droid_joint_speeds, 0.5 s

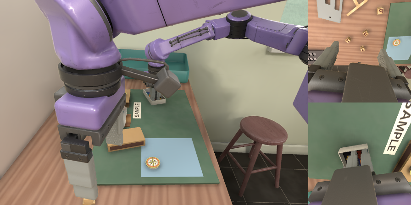R joints 100 41 63 76 -52 -86 -66, 594 -279 27, 0 0 -100, 86 52 0, 11. L joints 145 16 14 76 3 -86 34, 580 280 231, 0 0 -100, 0 -100 0, 94. Torso joints 687. Base. Camera 473 488 466, 14 -85 -51, -98 -18 5

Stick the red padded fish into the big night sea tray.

[0.00, -0.01, 0.00, -0.01, 0.01, 0.00, 0.00, 0.83, 0.00, 0.00, 0.00, 0.00, 0.00, 0.00, 0.00, 0.00, 0.000, 0.000, 0.000, 0.000]
